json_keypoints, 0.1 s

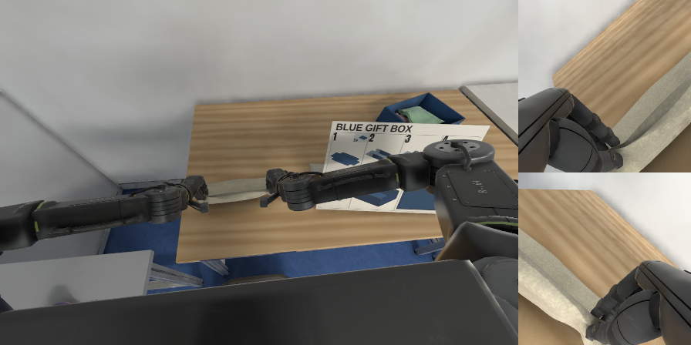R 419 -73 73, 5 11 -99, 99 13 6, 4, tips 13 28 106, 17 45 106, 4 44 106, -11 39 102, -24 40 92. L 420 139 73, 5 -11 -99, -99 14 -7, 3, tips 12 -28 105, 18 -44 106, 3 -44 106, -11 -38 103, -23 -40 92. Base. Head -6 57. Camera 123 -7 643, 54 -5 -84, -10 -99 0
{"right": {"points": [413.2, -86.8, 192.3, 407.4, -74.6, 72.5, 430.9, -71.4, 74.0], "thumb": [12.7, 28.2, 105.8], "index": [17.4, 44.8, 106.2], "middle": [4.0, 44.5, 106.2], "ring": [-10.9, 38.7, 102.4], "little": [-23.5, 40.2, 92.1]}, "left": {"points": [413.8, 153.0, 191.9, 408.3, 140.9, 72.1, 431.4, 137.7, 73.6], "thumb": [12.3, -27.8, 105.2], "index": [18.0, -43.8, 106.0], "middle": [3.1, -43.9, 106.1], "ring": [-11.1, -38.2, 102.7], "little": [-23.4, -40.1, 92.1]}, "base": [0.0, 0.0, 0.000], "head": [-0.101, 1.001]}

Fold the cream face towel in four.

{"right": {"points": [395.9, -85.5, 176.8, 393.6, -74.6, 56.9, 413.4, -71.9, 58.5], "thumb": [14.2, 45.0, 100.0], "index": [16.8, 36.0, 103.0], "middle": [4.1, 39.4, 103.9], "ring": [-10.8, 38.4, 102.3]}, "left": {"points": [396.0, 151.7, 176.1, 394.3, 140.7, 56.2, 414.0, 138.2, 57.8], "thumb": [14.1, -43.1, 100.4], "index": [16.9, -35.0, 102.8], "middle": [3.5, -39.5, 104.1], "ring": [-11.0, -37.7, 102.5]}, "base": [-0.1, 0.1, 0.000]}
